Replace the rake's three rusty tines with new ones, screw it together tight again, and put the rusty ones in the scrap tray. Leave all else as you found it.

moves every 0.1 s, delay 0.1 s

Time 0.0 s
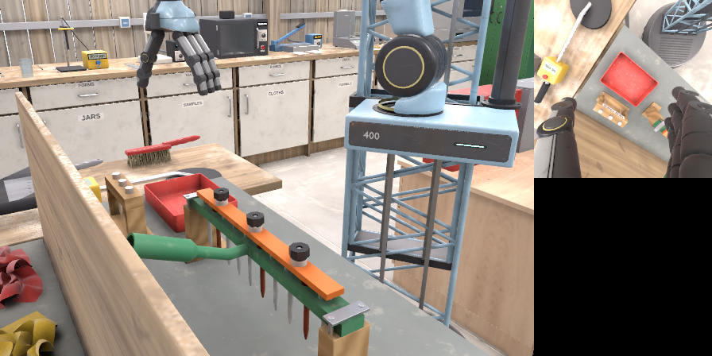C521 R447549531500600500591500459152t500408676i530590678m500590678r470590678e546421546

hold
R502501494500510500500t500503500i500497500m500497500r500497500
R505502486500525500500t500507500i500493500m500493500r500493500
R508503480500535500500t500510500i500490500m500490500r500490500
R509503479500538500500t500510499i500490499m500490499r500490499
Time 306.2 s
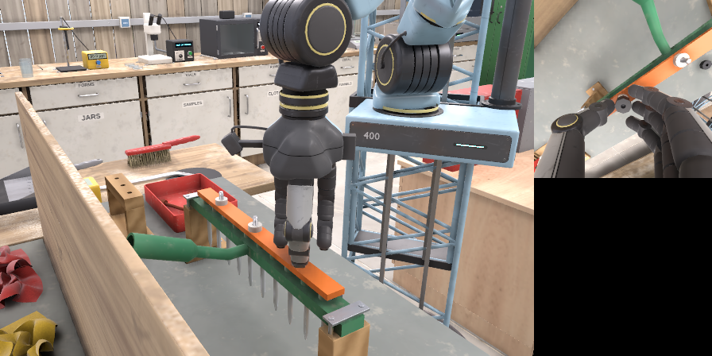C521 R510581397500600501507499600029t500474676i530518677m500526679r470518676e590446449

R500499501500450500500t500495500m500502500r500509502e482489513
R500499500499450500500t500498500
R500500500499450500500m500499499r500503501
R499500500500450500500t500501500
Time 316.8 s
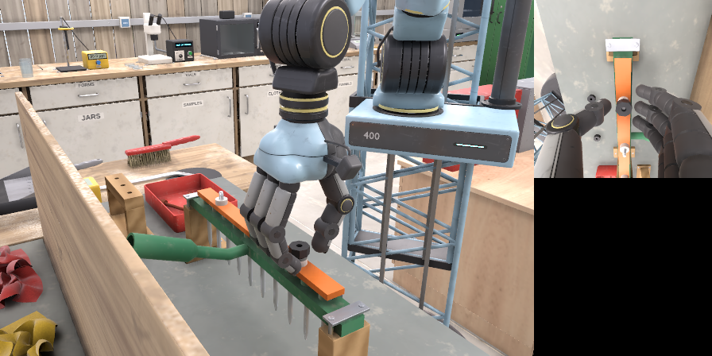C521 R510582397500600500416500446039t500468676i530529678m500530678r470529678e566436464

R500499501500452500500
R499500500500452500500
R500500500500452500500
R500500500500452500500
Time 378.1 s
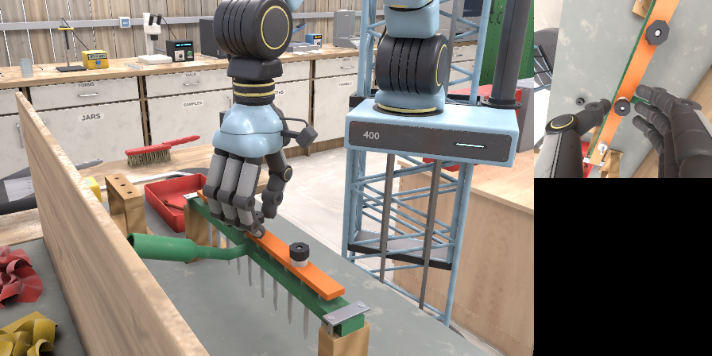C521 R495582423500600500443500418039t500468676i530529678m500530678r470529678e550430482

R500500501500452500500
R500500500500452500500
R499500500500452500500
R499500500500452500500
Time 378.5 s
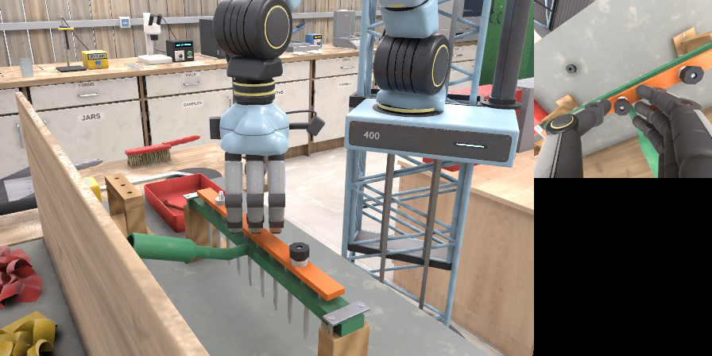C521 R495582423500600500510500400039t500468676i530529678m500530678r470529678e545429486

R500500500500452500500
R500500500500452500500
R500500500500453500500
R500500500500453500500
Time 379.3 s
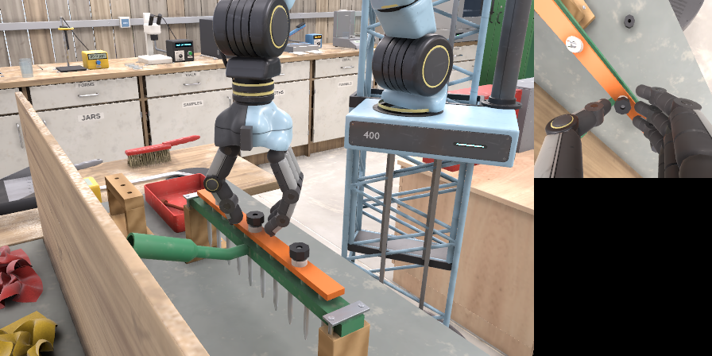C521 R495582423500600500600500493039t500468676i530529678m500530678r470529678e534431494

R500500500500450500500
R500500500500450500500e487504509
R500500500500455500500
R500500500500472500500
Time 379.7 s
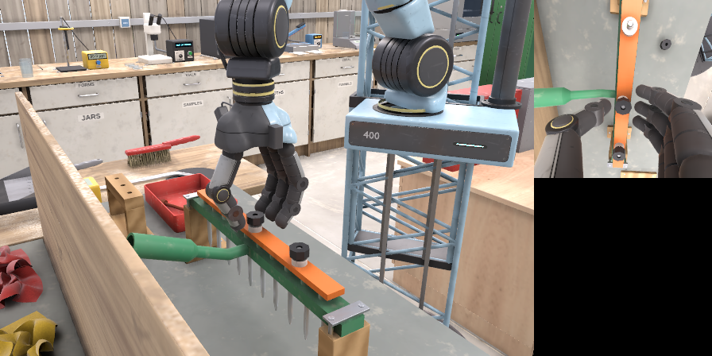C521 R495582423500600500579500561039t500468676i530529678m500530678r470529678e528432498

hold
hold
hold
R500500500500502500500t500504500i500496500m500496500r500497500
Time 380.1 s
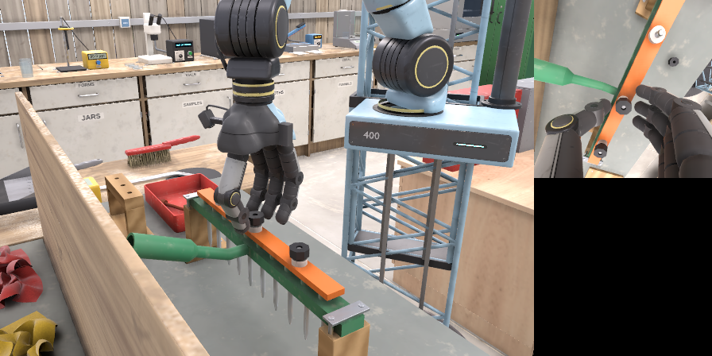C521 R495582423500600500561500579039t500468676i530529678m500530678r470529678e526433500

R500500500500503500500t500507500i500493500m500493500r500493500
R500500500500504500500t500510500i500490500m500490500r500490500
R500500500500504500500i500498500m500494500r500494500
R500500500500504500500t500503499i500499500m500499500r500500499
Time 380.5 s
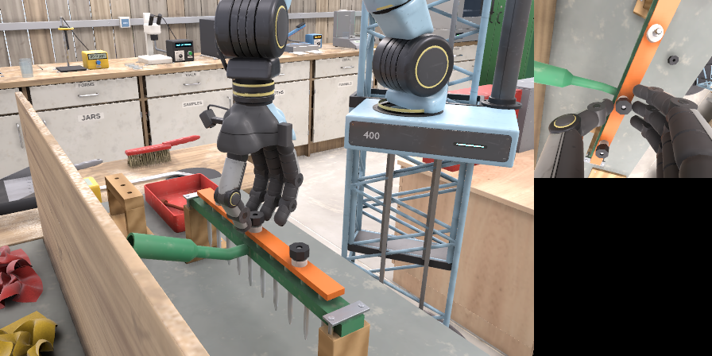C521 R495582423500600500564500577027t500473676i530523678m500524678r470523678e526432500

R500500500500505500500t500505498i500499499m500498499r500500499
R500500500500513500500t500508496i500495498m500495498r500498499
R500500500500524500500
R501500500500537500500t500509497i500495499m500492498r500496499
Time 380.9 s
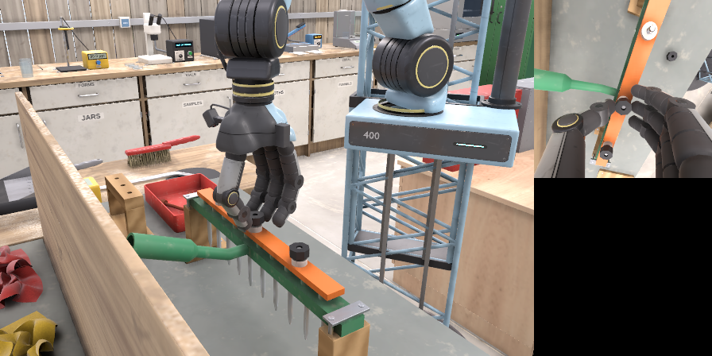C521 R494582423500600500572500569023t500477675i530521677m500524678r470521677e527432499

R501499500500546500500
R501499500499549500500
R501499500499550500500t500509497r500498500
R501499500500550500500t500510497
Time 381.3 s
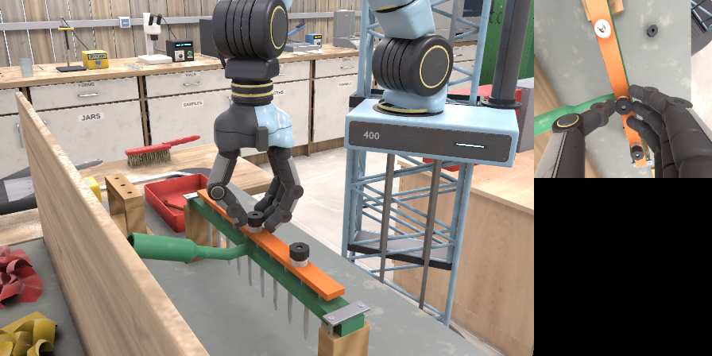C521 R494582423500600500599500515022t500477675i530516676m500523678r470518676e532431495

R501500500500549500500
R501499499500548500500i500499500m500492498
R502499499500548500500
R502500499500548500500
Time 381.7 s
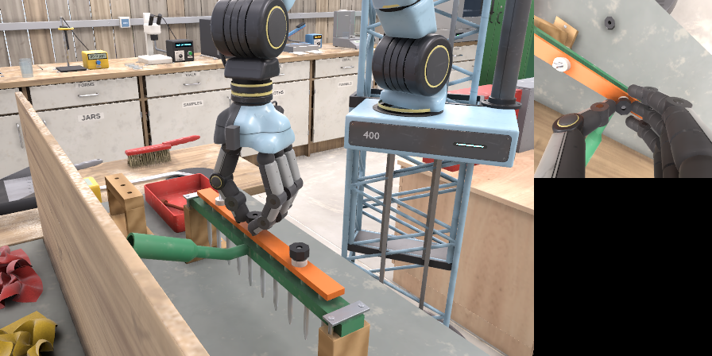C521 R494582423500600500585500447022t500477675i530516676m500523678r470516676e538430491

R502499499500548500500
R501499499500548500500
R501500498500548500500
R501500498500548500500
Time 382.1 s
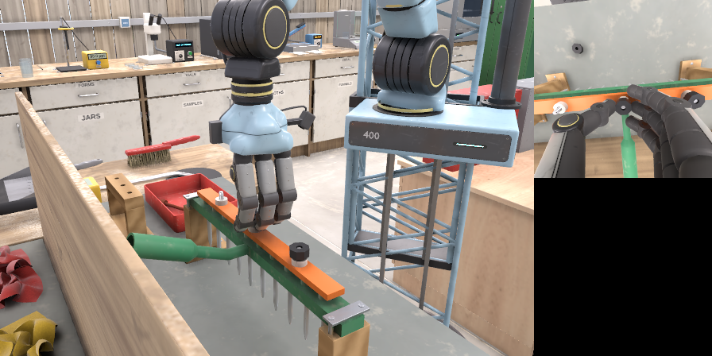C521 R494582423500600500530500405022t500477675i530515676m500523678r470516676e543430487

R501499498500548500500
R501499498500548500500
R501500498500548500500
R501500498500548501500
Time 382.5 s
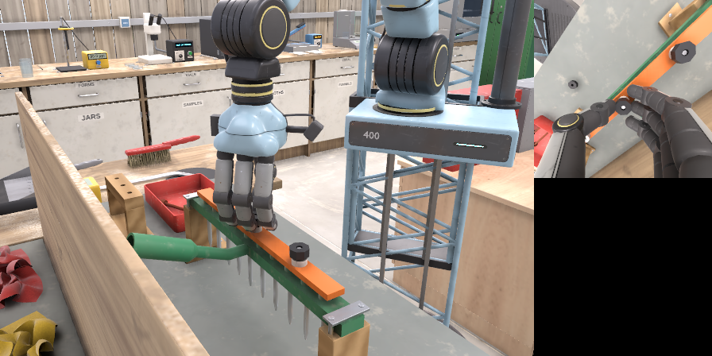C521 R494582423500600500462500408022t500477675i530515676m500523678r470516676e548430483

R501500498500548501500
R501500498499548500500
R500500498499547500500
R500500498500548500500
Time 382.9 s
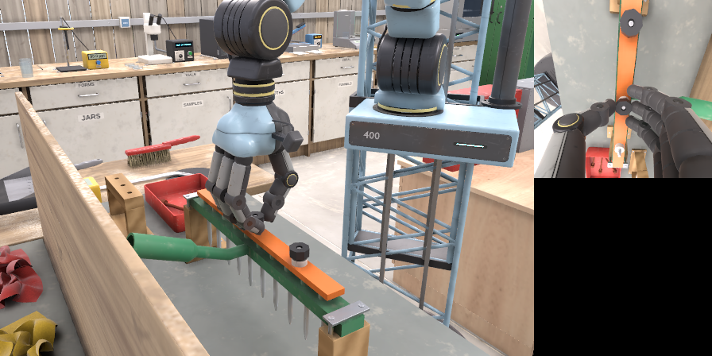C521 R495583423500600500411500454022t500477675i530515676m500523678r470516676e553430479

R500500498500549500500e516504485
R500500498500550500500t500510497i500499500m500490497r500499500
R500500498500550500500
R499500498500550500500
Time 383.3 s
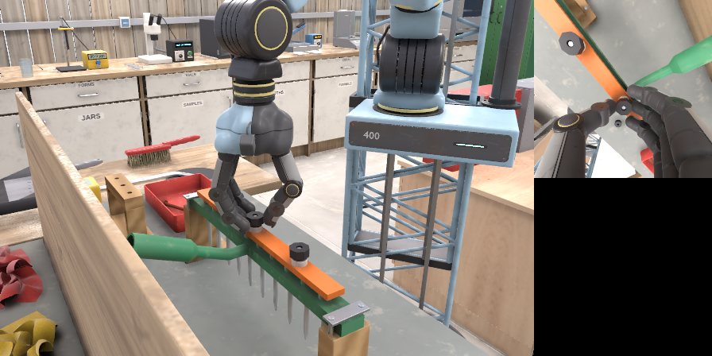C521 R495583423500600500403500523022t500478675i530515676m500523679r470516676e559431474

R499500499500550500500
R499500499500550500500
R500500499500550500500
R500500500500550500500
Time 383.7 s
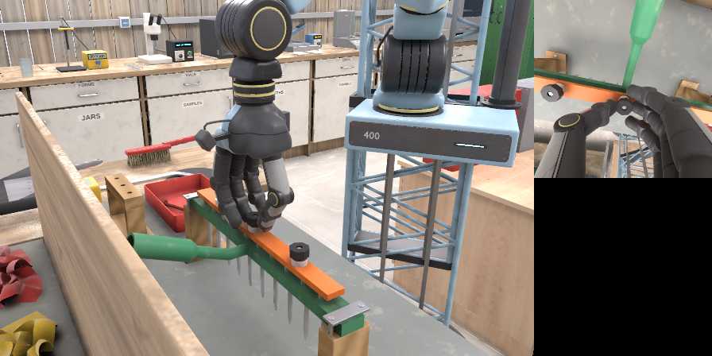C521 R495583423500600500443500582022t500479675i530514676m500524679r470515676e565433468

R500500500500550500500
R500500500500550500500
R500500500500550500500i500499500m500488496r500499500
R501500500500550500500
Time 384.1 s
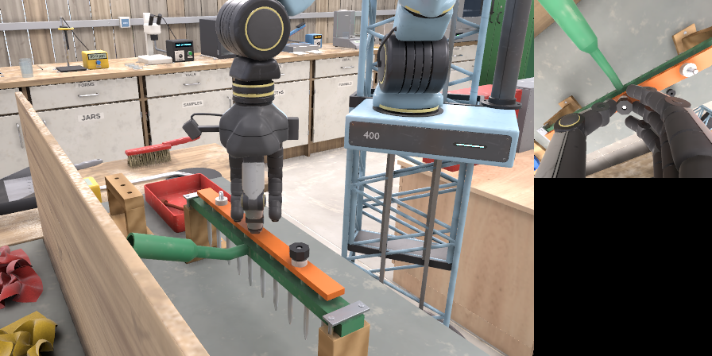C521 R494583423500600500512500599022t500479675i530514676m500524679r470515676e572436462

R501500500500543500500
R501500500500524500500
hold
hold
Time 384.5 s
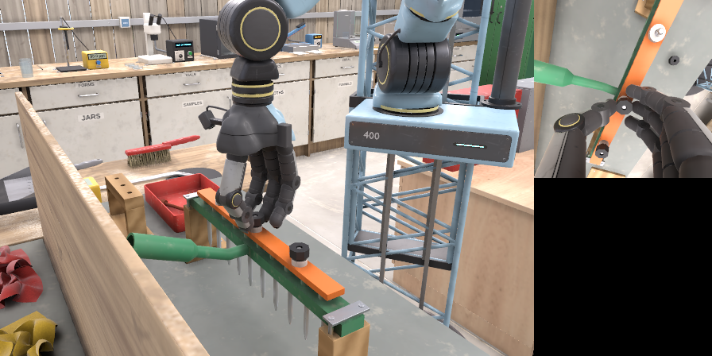C521 R494583423500600500564500577022t500478676i530513676m500524678r470514676e578440456

R502500500500498500500t500508497m500490497
R502500500500497500500t500503499m500496499
R502500500500496499500t500499500m500501500
R501500500500494499500i500501500r500501500
